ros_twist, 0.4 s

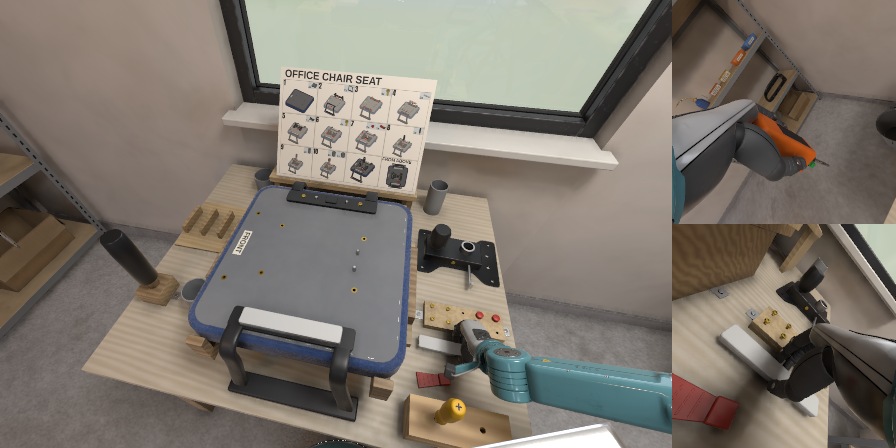R 318 -339 25, 0 0 -100, 94 -35 0, 25, tips 15 27 124, 24 67 125, 6 67 125. L 583 598 401, -2 5 -100, -67 -74 -2, 35, tips 21 -20 124, 23 -71 125, 6 -69 124. Base. Camera 120 -11 746, 66 -9 -75, -14 -99 0

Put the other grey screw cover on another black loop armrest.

right_twist: {linear: {x: 0.031, y: -0.011, z: 0.133}, angular: {x: 0.00, y: 0.00, z: -0.13}}
right_gripper: {position: 0.011}
right_thumb: {thumb_x: 0.000, thumb_y: 0.000, thumb_z: 0.000}
right_index: {index_x: 0.000, index_y: 0.000, index_z: 0.000}
right_middle: {middle_x: 0.000, middle_y: 0.000, middle_z: 0.000}
left_twist: {linear: {x: 0.000, y: 0.000, z: 0.000}, angular: {x: 0.00, y: 0.00, z: 0.00}}
left_gripper: {position: 0.020}
left_thumb: {thumb_x: 0.000, thumb_y: 0.000, thumb_z: 0.000}
left_index: {index_x: 0.000, index_y: 0.000, index_z: 0.000}
left_middle: {middle_x: 0.000, middle_y: 0.000, middle_z: 0.000}
cmd_vel: {linear: {x: 0.000, y: 0.000}, angular: {z: 0.000}}
